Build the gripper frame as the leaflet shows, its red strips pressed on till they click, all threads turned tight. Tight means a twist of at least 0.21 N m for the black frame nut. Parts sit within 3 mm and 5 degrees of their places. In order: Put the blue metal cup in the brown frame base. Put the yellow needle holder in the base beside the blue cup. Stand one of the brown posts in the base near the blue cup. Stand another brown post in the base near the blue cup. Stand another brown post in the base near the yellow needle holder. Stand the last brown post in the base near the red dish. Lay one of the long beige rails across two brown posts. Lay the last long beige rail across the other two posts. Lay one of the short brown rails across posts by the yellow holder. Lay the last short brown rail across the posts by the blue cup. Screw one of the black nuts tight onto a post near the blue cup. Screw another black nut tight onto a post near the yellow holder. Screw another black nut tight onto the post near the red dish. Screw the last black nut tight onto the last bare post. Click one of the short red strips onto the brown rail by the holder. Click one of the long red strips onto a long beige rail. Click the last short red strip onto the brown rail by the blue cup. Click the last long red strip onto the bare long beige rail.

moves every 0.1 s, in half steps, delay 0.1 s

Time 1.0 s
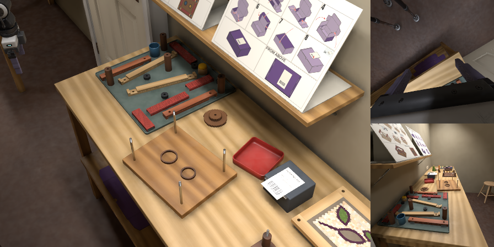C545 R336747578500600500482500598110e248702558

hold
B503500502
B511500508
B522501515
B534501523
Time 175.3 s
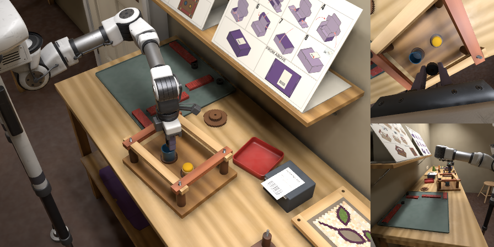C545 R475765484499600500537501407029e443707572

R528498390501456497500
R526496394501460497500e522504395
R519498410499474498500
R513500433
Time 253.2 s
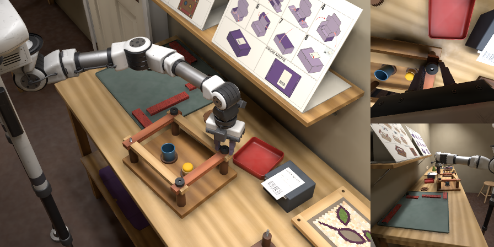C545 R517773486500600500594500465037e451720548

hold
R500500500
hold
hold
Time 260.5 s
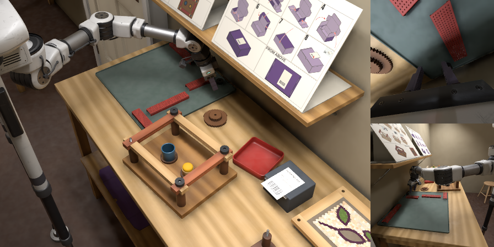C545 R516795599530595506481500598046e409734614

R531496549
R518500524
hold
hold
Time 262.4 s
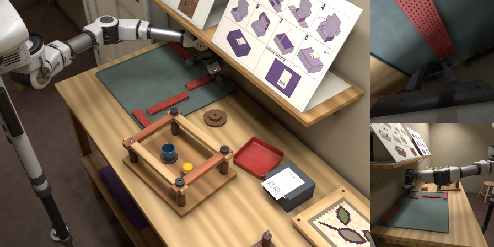C545 R521801607531595507481499598043e413737611

hold
R500496500
R500482500
R500468500
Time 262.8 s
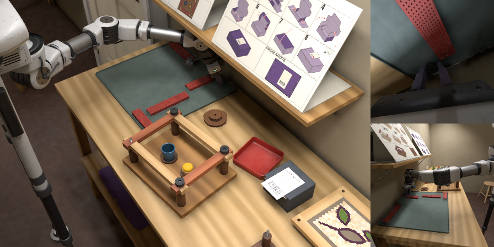C545 R521801607531595507481499598029e413737611

R500464500
R500470500
R501482502
hold
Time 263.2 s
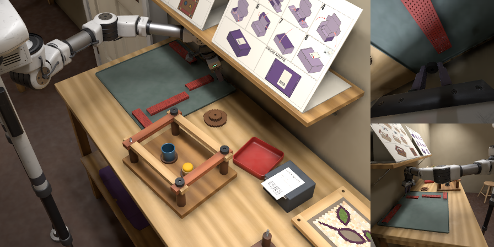C545 R521795607531595507481499598029e413734612

R500500500
hold
R499500498
R492502491500496500500
R480504479500490500500
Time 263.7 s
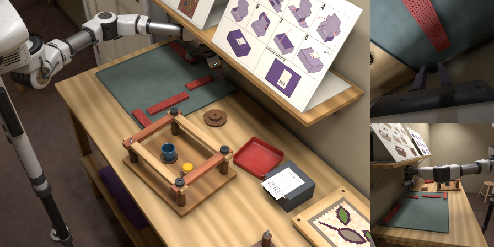C545 R521794607531595507481499598029e413733612

R459510457500482500500
R440514438500476500500
R426510426500474500500e458504524
R418502421498474501500
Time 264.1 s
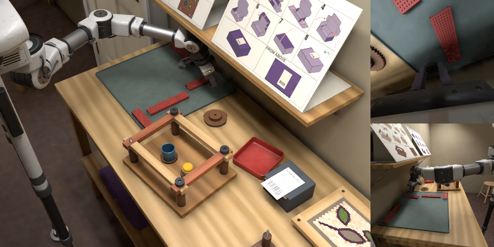C545 R511796597530595512467499594029e408733615

R417494420498476501500
R415486421498476501500
R415478421498478501500
R416472423498478501500e489492505
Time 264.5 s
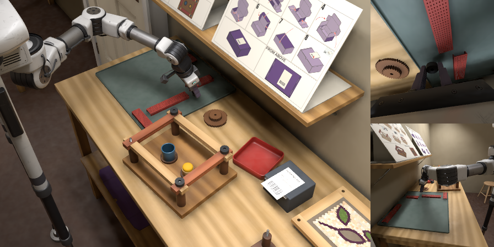C545 R493794581528595516451500587029e401732619

R421468422499478503500
R421466422499478503500
R423462421500478500500
R424458423500478500500
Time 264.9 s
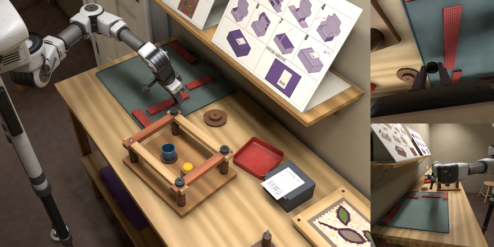C545 R476788565525595520438500578029e399729619

R427454421499478503500
R429454420499480503500e543462475
R432452417499480503500e552438466
R435452415500478500500e555412456
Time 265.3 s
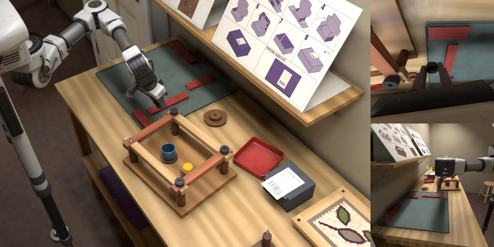C545 R461779549522595523427500568029e405723616

R438452412500476500500e562418445
R441452409499476503500e564420432
R448456405499476503500e567420418
R455458401498474501500e569436407
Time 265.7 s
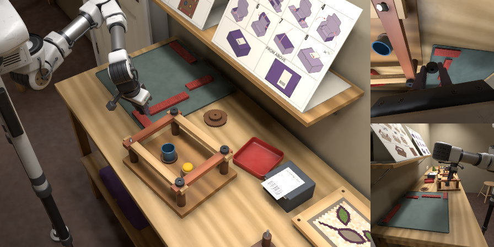C545 R448769531517595527416500555029e417706605

R462466394498472501500
R474476394498470501500
R488492409500478500500
R497504431500486500500
